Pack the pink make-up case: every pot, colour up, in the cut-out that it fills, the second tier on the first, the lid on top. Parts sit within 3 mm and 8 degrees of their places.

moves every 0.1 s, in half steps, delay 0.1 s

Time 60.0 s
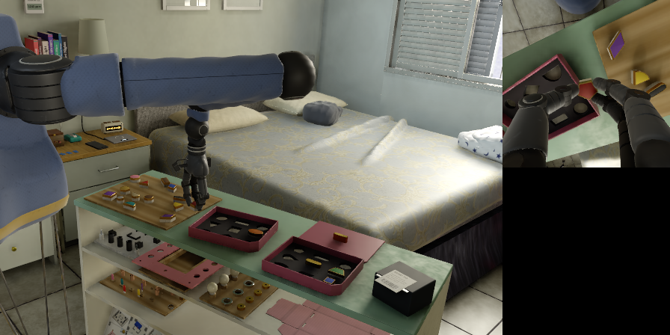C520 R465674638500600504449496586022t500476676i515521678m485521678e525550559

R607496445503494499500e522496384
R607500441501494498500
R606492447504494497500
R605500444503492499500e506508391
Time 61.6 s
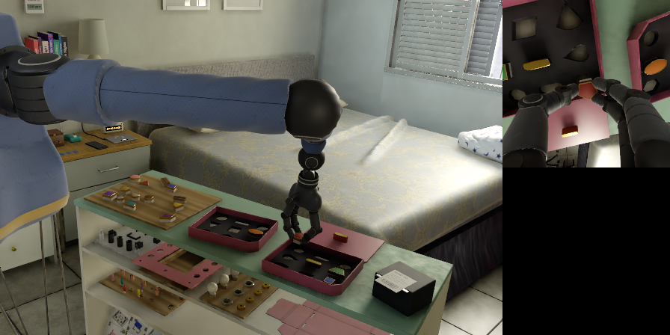C520 R548678597498599512434489574022t500476676i515521678m485521678e528553488

hold
hold
R496496500501500498500
hold
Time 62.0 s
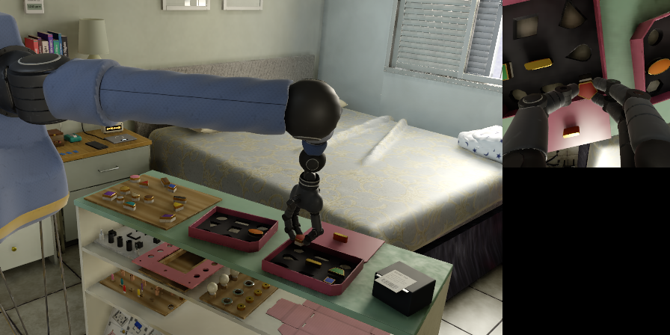C520 R548679597498599512434490574022t500476676i515521678m485521678e528553488

hold
R497496501
R497498501
R497504501t500507498i500494498m500495498
R497512498t500506498i500495498
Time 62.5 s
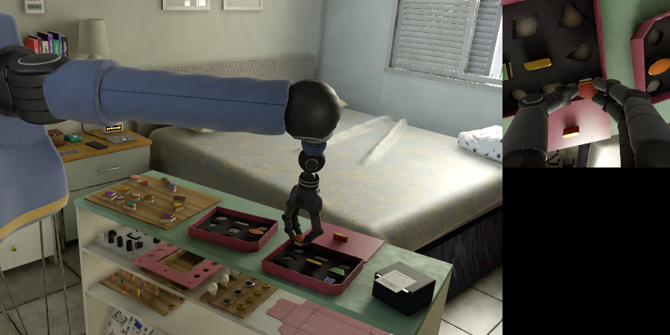C520 R548679597498599513434490574022t500476676i515521678m485521678e528553487

R497516498t500505499i500496499m500496499
R498516499
R498514499t500504499m500497499
R497510498i500496499
